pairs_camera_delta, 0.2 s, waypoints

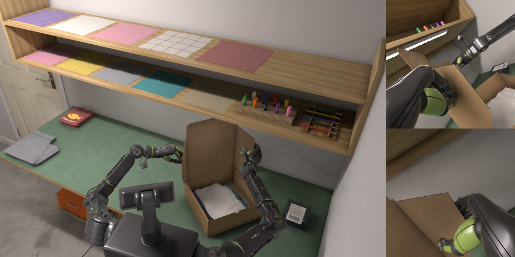R 279 104 1718, -35 -25 90, 90 -37 25, 52, tips 15 16 124, 21 90 126, 4 77 125, -13 79 122, -28 78 109. L -63 163 1622, 64 56 52, -75 60 27, 0, tips 14 -42 124, 21 -51 125, 4 -51 125, -13 -51 121, -28 -53 110. Base. Camera 1384, 0 -82 -58

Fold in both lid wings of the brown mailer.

R: position x=-6 y=-1 z=-4 rotation rx=+0.5 ry=+1.7 rz=+1.0 grip=-7 thumb thumb_x=+0 thumb_y=+6 thumb_z=+0 index index_x=+0 index_y=+1 index_z=+0 middle middle_x=+0 middle_y=-1 middle_z=+0 ring ring_x=+0 ring_y=+1 ring_z=+0 little little_x=+0 little_y=-6 little_z=+0 | L: position x=+9 y=+1 z=-3 rotation rx=+0.1 ry=-3.3 rz=-2.8 thumb thumb_x=+0 thumb_y=-2 thumb_z=-1 index index_x=+0 index_y=+2 index_z=-1 middle middle_x=+0 middle_y=+1 middle_z=+0 ring ring_x=+0 ring_y=-1 ring_z=+0 little little_x=+0 little_y=-1 little_z=+0 | base forward=+0 left=+0 turn_left=+0.0
